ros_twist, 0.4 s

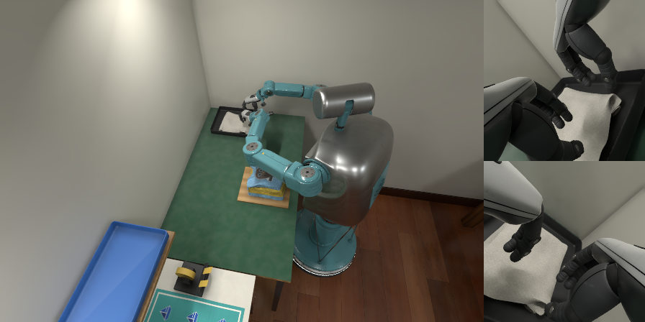R 708 -176 75, 4 5 -100, 97 26 6, 32, tips 15 23 124, 21 70 126, 4 70 125. L 667 -94 68, 25 -14 -96, -96 9 -26, 30, tips 15 -24 124, 21 -69 125, 4 -69 125. Base. Camera -95 822 1195, 42 -46 -78, -78 -62 -5

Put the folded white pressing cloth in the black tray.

right_twist: {linear: {x: 0.000, y: 0.000, z: 0.015}, angular: {x: 0.00, y: 0.00, z: 0.00}}
right_gripper: {position: 0.032}
right_thumb: {thumb_x: 0.000, thumb_y: 0.000, thumb_z: 0.000}
right_index: {index_x: 0.000, index_y: 0.000, index_z: 0.000}
right_middle: {middle_x: 0.000, middle_y: 0.000, middle_z: 0.000}
left_twist: {linear: {x: 0.000, y: -0.002, z: 0.015}, angular: {x: 0.00, y: 0.00, z: 0.00}}
left_gripper: {position: 0.030}
left_thumb: {thumb_x: 0.000, thumb_y: 0.000, thumb_z: 0.000}
left_index: {index_x: 0.000, index_y: 0.000, index_z: 0.000}
left_middle: {middle_x: 0.000, middle_y: 0.000, middle_z: 0.000}
cmd_vel: {linear: {x: 0.000, y: 0.000}, angular: {z: 0.000}}
